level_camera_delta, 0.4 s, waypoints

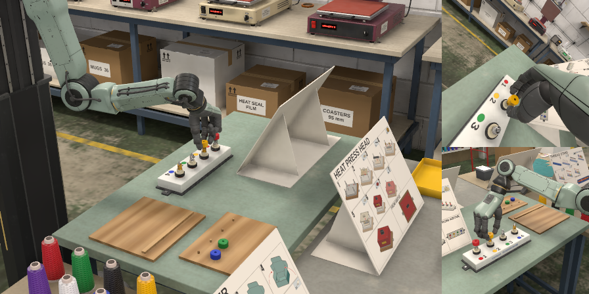R -72 890 1887, 1 100 0, 45 0 89, 30, tips 19 31 148, 31 81 150, 8 81 150, -13 48 80. Base. Camera 988, -1 43 90, 100 2 0

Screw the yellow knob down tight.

R501500500500427501499t500500500i500500500m500500500r500500500 B500500500
